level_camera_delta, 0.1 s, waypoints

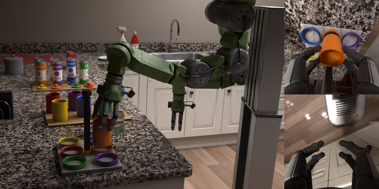R 206 662 1807, 0 100 0, -16 0 -99, 40, tips 18 -28 147, 18 28 146, -18 28 146, -18 -28 146. L -126 437 1205, -23 97 -9, 37 0 -93, 52, tips 19 34 146, 18 -34 146, -18 -34 146, -18 34 146. Base. Camera 1471, 1 26 96, 100 -3 0

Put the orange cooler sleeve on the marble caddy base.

R500499501500500500501t500500500i500500500m500500500r500500500 L500500502499501500485t500489498i500514497m500516497r500485497 B500501500
